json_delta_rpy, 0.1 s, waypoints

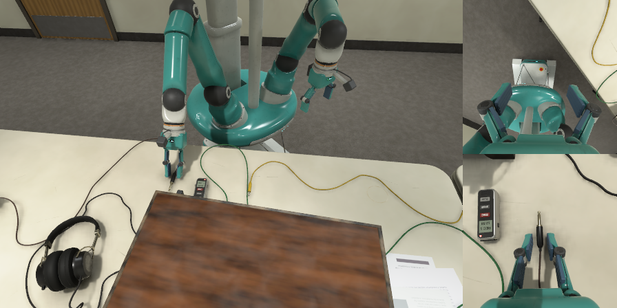R 294 -534 19, 40 -41 -82, -71 -71 0, 26. L 435 -56 145, 0 0 -100, 0 -100 0, 96. Camera 864 -695 736, -54 37 -75, 60 80 -4

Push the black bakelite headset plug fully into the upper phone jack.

{"right": {"position": {"x": 0.0, "y": 0.1, "z": 0.5}, "rotation": {"roll": 0.7, "pitch": 0.2, "yaw": 0.5}, "grip": 0.00}, "left": {"position": {"x": 0.1, "y": 0.0, "z": -0.1}}}
